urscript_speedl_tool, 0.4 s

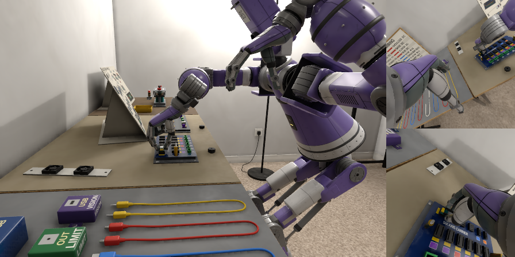R -104 280 799, -1 100 0, -100 -1 -7, 12, tips 15 32 124, 25 58 125, 7 60 124, -10 43 56. L 147 57 619, 0 100 0, 99 0 11, 96, tips 15 12 123, 21 -106 124, 4 -106 125, -13 -107 122. Base. Camera 317, 0 26 96, 100 -1 0

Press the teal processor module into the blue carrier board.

speedl(in_tool([0.003, 0.000, -0.034, 0.00, 0.00, 0.00]), a=5) # right
rq_move(254) # right
set_thumb([0.000, 0.000, 0.000]) # right
set_index([0.000, 0.000, 0.000]) # right
set_middle([0.000, 0.000, 0.000]) # right
set_ring([0.000, 0.000, 0.000]) # right
speedl(in_tool([0.000, 0.000, 0.000, 0.00, 0.00, 0.00]), a=5) # left
rq_move(0) # left
set_thumb([0.000, 0.000, 0.000]) # left
set_index([0.000, 0.000, 0.000]) # left
set_middle([0.000, 0.000, 0.000]) # left
set_ring([0.000, 0.000, 0.000]) # left
set_base([0.000, 0.000, 0.000])
